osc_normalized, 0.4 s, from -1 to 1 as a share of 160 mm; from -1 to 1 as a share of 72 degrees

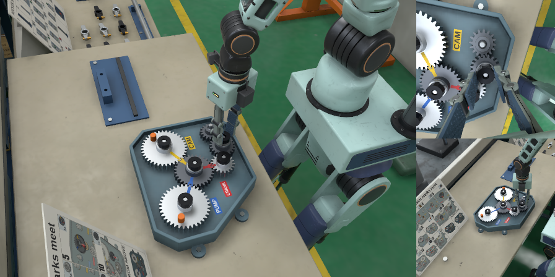R 298 -32 101, 0 -1 -100, -91 -42 0, 31. Base. Camera 605 551 828, -27 -60 -75, -94 34 7

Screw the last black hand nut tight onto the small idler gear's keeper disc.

[0.000, 0.000, 0.000, 0.000, 0.000, 0.000, 0.33, 0.000, 0.000, 0.000]
